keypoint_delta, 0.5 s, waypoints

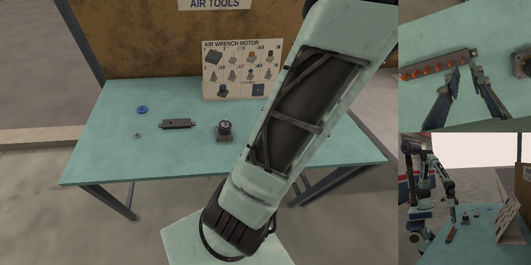R 287 532 435, -1 100 6, -100 0 -5, 24. Camera 624, 0 78 63, 100 0 0

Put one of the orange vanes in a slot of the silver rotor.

R502529499499500502500501500
